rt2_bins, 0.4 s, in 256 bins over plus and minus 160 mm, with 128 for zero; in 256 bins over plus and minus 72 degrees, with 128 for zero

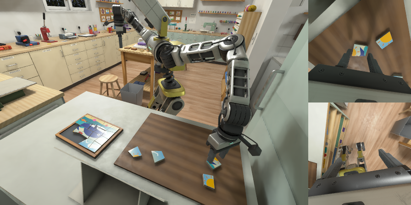R 298 -167 296, 0 0 -100, 0 -100 0, 110. L -15 673 53, 0 0 -100, 99 17 0, 48. Base. Camera 306 934 510, -21 -81 -55, -97 22 4

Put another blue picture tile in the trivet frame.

0 128 128 128 128 128 128 0 128 128 126 128 128 128 143 128 128 128
